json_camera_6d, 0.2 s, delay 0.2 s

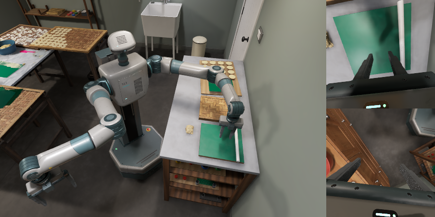R -487 401 901, 1 69 73, 79 -45 41, 128. L 399 177 1223, 1 69 72, 98 14 -15, 50. Base. Camera 1971, -1 -69 -72
{"right": {"position": [-0.487, 0.401, 0.901], "rotation": [-0.610, -0.570, 0.551, 0.792, -0.450, 0.412], "gripper": 0.128}, "left": {"position": [0.399, 0.177, 1.223], "rotation": [0.209, -0.708, 0.674, 0.978, 0.142, -0.154], "gripper": 0.050}, "base": [0.000, 0.000, 0.000]}

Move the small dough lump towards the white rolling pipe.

{"right": {"position": [-0.487, 0.400, 0.901], "rotation": [-0.610, -0.569, 0.551, 0.792, -0.450, 0.412], "gripper": 0.128}, "left": {"position": [0.480, 0.182, 1.219], "rotation": [0.207, -0.709, 0.674, 0.978, 0.142, -0.151], "gripper": 0.042}, "base": [0.000, 0.000, 0.000]}
